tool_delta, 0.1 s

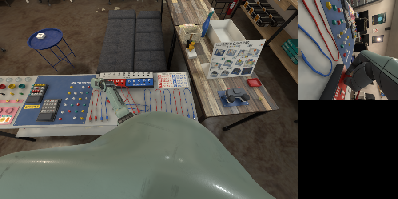R -411 838 600, -5 73 68, -100 -9 2, 0, tips 17 43 147, 21 69 150, 8 54 76, -13 52 68. Base. Camera 891, 0 88 47, 100 0 0

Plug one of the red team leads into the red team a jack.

R502500502501502499500t500500500i500501500m500500500r500500500 B500500500
